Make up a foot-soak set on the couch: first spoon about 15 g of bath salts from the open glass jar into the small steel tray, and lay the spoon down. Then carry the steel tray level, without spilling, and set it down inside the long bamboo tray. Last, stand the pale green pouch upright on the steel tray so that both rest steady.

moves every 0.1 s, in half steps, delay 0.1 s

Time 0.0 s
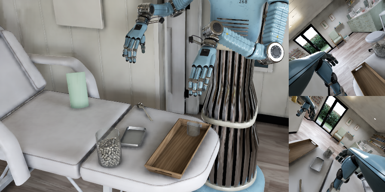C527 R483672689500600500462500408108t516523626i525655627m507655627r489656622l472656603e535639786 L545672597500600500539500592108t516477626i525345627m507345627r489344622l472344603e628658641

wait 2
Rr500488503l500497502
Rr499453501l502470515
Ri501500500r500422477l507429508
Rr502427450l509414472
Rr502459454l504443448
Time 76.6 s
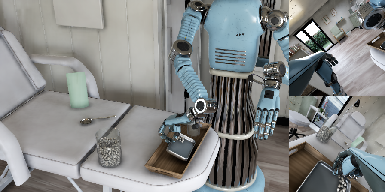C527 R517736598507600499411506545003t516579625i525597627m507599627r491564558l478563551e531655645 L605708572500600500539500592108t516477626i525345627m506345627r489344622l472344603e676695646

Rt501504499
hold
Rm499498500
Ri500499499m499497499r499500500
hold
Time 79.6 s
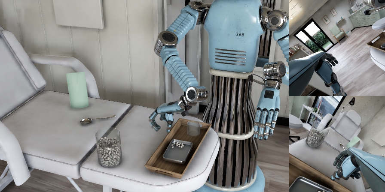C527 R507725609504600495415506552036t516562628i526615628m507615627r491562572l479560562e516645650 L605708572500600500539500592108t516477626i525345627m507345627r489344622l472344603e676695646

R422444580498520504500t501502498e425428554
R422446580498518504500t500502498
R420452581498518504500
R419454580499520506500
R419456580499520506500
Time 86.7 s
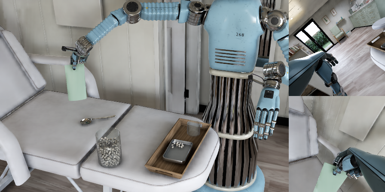C527 R397694714469595495486500599000t516581626i526594627m507597626r491565558l479563551e478624712 L605708572500600500539500592108t516477626i525345627m506345627r489344622l472344603e676695646

hold
R503498501
hold
R501496502
hold
R500498500
hold
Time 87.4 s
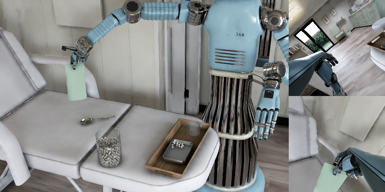C527 R398694714469595495486500599000t516581626i526594627m507597626r491565558l479563551e478623712 L605708572500600500539500592108t516477626i525345627m506345627r489344622l472344603e676695646

R516502499497502499500
R540506499496510501500
R558508499494516502500
R565510496491518501500
R576512494490522500500
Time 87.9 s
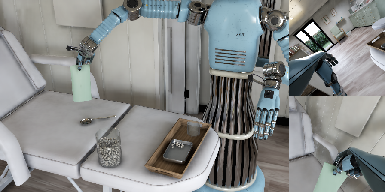C527 R406695714468594494494504600000t516581626i526594627m507597626r491565558l479563551e478620716 L605708572500600500539500592108t516477626i525345627m506345627r489344622l472344603e676695646

R588512491489526498500
R599510488489530498500
R604508485489534498500
R606504478488536496500
R606500474488538493500
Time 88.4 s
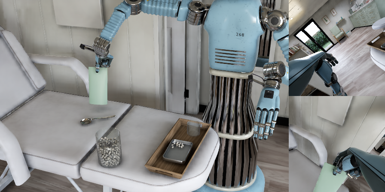C527 R431698710465594494520514597000t516581626i526594627m507597626r491565558l479563551e479616724 L605708572500600500539500592108t516477626i525345627m506345627r489344622l472344603e676695646

R602496469488542493500e503486505
R602494464490544492500e502490499
R599490457490544490500e501492494
R595488452490544490500
R592486447490546490500
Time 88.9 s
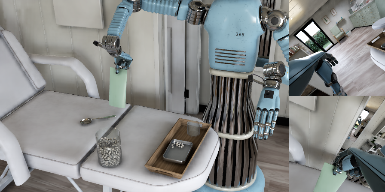C527 R459697700468595497556521581000t516581626i526594627m507597626r491565558l479563551e480613725 L605708572500600500539500592108t516477626i525345627m506345627r489344622l472344603e676695646

R589484442491548487500
R584482435493548486500
R578482430494548487500
R573482426495548486500
R569482421495550486500t503514494i497489496
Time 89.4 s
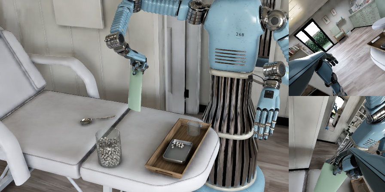C527 R482693683477597504586518548000t516581626i526594627m507597626r491565558l479563551e480612723 L605708572500600500539500592108t516477626i525345627m507345627r489344622l472344603e676695646

R564482417497550488500
R560484415498548487500
R557486413498548487500e499500474
R552486409498550487500
R549488406499550488500
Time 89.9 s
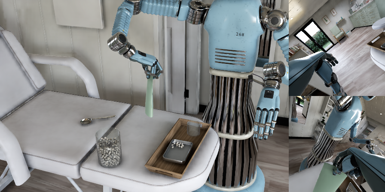C527 R499689661492599510600508505000t516581626i526593627m507597626r491565558l479563551e479613716 L605708572500600500539500592108t516477626i525345627m507345627r489344622l472344603e676695646

R545492403500550490500
R543494400502548489500
R540496400502548489500
R538500399503548491500
R534502397503548491500
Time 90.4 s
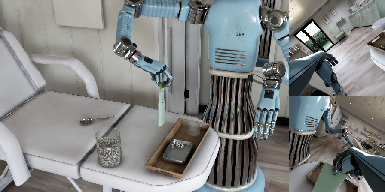C527 R511688635507599515592500461000t516581626i526593627m507597626r491565558l479563551e479616708 L605708572500600500539500592108t516477626i525345627m506345627r489344622l472344603e676694646

R532504395503548493500
R530506395504548495500e509502450
R527508401505544494500
R524510408504540495500
R519510419503536498500
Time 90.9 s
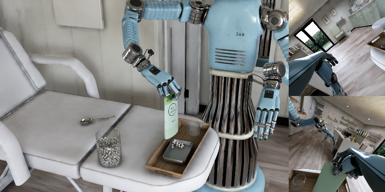C527 R519690608520597516568498427000t516581626i526593627m507597626r491565558l479563551e481617695 L605708572500600500539500592108t516477626i525345627m506345627r489344622l472344603e676695646

R515508429503530498500
R515510437503526498500
R513510438504526499500
R510506452503520501500
R503502476500510500500
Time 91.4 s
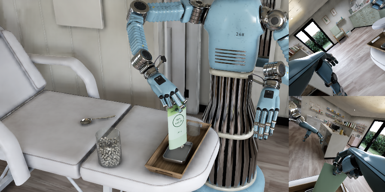C527 R524693590526595516548502412000t516581626i526593627m507597626r491565558l479563551e485618683 L605708572500600500539500592108t516477626i525345627m506345627r489344622l472344603e676695646

hold
hold
R500498500498502501500
Rt504515494m499492496
hold
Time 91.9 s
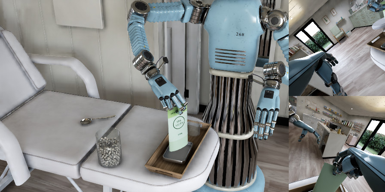C527 R524693588526596514545501411000t516581626i526593627m507597626r491565558l479563551e486618681 L605708572500600500539500592108t516477626i525345627m506345627r489344622l472344603e676695646

R501506504498502501500
R503516508497506502500
R502524511495508503500
R502524511495506503500
R503522508497504502500
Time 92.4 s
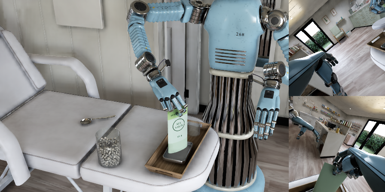C527 R524697590524596511541500409000t517581626i526593627m507596626r491565558l479563551e485618682 L605708572500600500539500592108t516477626i525345627m507345627r489344622l472344603e676695646

R502520503
R501518502
R500514500
R500512500
R500508500
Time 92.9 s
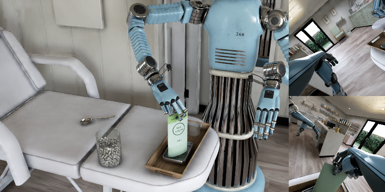C527 R524702590524597509540499408000t517581626i526593627m507596626r491565558l479563551e485621683 L605708572500600500539500592108t516477626i525345627m506345627r489344622l472344603e676695646

R500504500
hold
hold
hold
R500500500
R500502500t503511496i497493498m499494498
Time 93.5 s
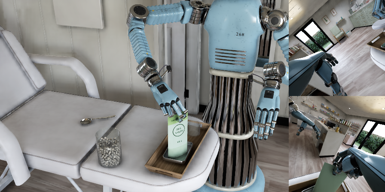C527 R524703590524597509540499408000t517581626i526593627m507596626r491565558l479563551e485623682 L605708572500600500539500592108t516477626i525345627m506345627r489344622l472344603e676695646

Rt501504499i499497499m500498499
Rt500499500i500501500m500501500
Rt500498500i501503500m500503500
Rt500496500i500505500m500505500
Rt500488502i499521499m500513500r500497504l501498504
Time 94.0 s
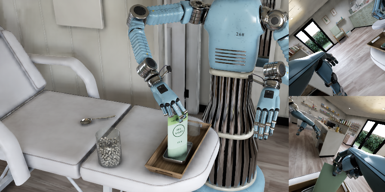C527 R524703590524597509540499408003t516578626i527596627m507599626r491565558l479563551e485623682 L605708572500600500539500592108t516477626i525345627m507345627r489344622l472344603e676695646

Rt500483501i500519500m500515501r500499504l500499504
Rt500488500i499512500r500499509l500499506
Rt500496499r500501506
Rt500501498r500500504l502498505
Rt500497498r500500503l502499504
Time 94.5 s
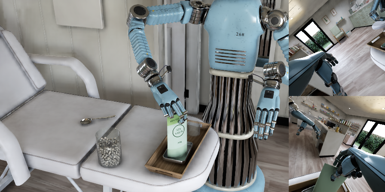C527 R524703590524597509540499408035t516562629i526614627m507614627r491563566l478561557e485623682 L605708572500600500539500592108t516477626i525345627m506345627r489344622l472344603e676695646

Rt500501498l501499504
Rr499500503
Rt500502500r499500503l500501502
hold
Rr500500502
hold
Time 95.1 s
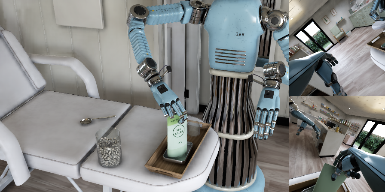C527 R524703590524597509540499408034t516564627i526614627m507614627r490563571l479560563e485623682 L605708572500600500539500592108t516477626i525345627m506345627r489344622l472344603e676695646

Rl501500500
hold
R501498502
hold
R500496500
hold
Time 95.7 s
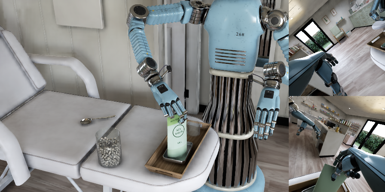C527 R524703590524597509540499408034t516564627i526614627m507614627r490563572l479561563e485623682 L605708572500600500539500592108t516477626i525345627m506345627r489344622l472344603e676695646

hold
Rr500500499
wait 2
R501480502t500495500i500505500m500505500
R501460502t500494500i500506500m500506500
R500446500t500492501i500508500m499508500
R500440500
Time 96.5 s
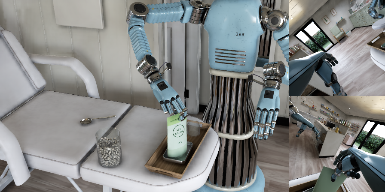C527 R524699590524597509540499408041t516561627i526618627m507618627r490563572l479561563e485619683 L605708572500600500539500592108t516477626i525345627m506345627r489344622l472344603e676695646

R501432504t500496500m500503500
R502426513t500495500i500505500m500505500
R502430530i500504500
R501438548
R500442560
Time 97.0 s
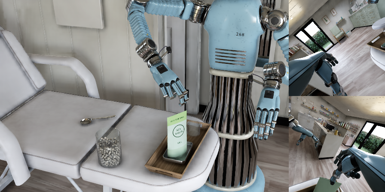C527 R525681593524597509539499408058t516552628i526626627m507627627r490563572l479561563e485606689 L605708572500600500539500592108t516477626i525345627m506345627r489344622l472344603e676695646

R500448563t500499500
R502470542
R500490514
hold
L500500500
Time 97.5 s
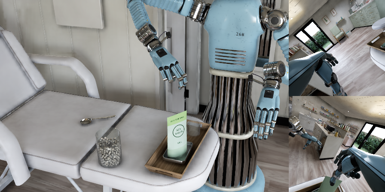C527 R525670605524597509539499408060t516551628i526627627m507627627r490563572l479561563e485598702 L605708572500600500539500592108t516477626i525345627m507345627r489344622l472344603e676695646

R501500502
hold
hold
hold
hold
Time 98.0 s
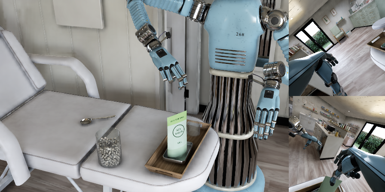C527 R525670605524597509540499408060t516551628i526627627m507627627r490563572l479561563e485598702 L605708572500600500539500592108t516477626i525345627m506345627r489344622l472344603e676695646

hold
hold
hold
hold
hold
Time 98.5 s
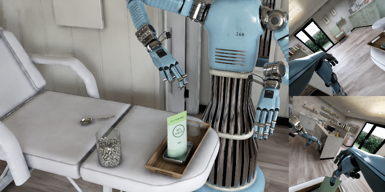C527 R525670605524597509540499408060t516551628i526627627m507627627r490563572l479561563e485598702 L605708572500600500539500592108t516477626i525345627m506345627r489344622l472344603e676695646

done
